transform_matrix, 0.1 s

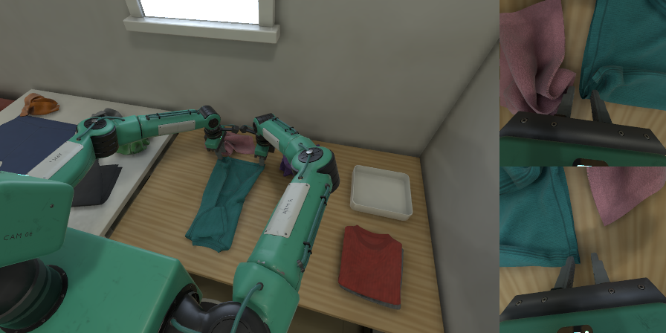R 763 -110 32, 5 7 -100, 100 -2 5, 29. L 753 74 35, 6 -8 -100, -100 -1 -6, 29. Base. Camera 59 -304 871, 60 22 -77, 28 -96 -5
right matrix: 0.014 0.999 0.052 0.763 0.997 -0.018 0.072 -0.110 0.073 0.051 -0.996 0.032; gripper: 0.029
left matrix: 0.001 -0.998 0.057 0.753 -0.997 -0.006 -0.081 0.074 0.081 -0.057 -0.995 0.035; gripper: 0.029
base: 0.000 0.000 0.000

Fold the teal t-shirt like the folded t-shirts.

right matrix: 0.104 0.993 0.060 0.760 0.989 -0.110 0.099 -0.108 0.105 0.049 -0.993 0.047
left matrix: 0.092 -0.994 0.061 0.749 -0.989 -0.098 -0.106 0.075 0.112 -0.050 -0.992 0.049; gripper: 0.032
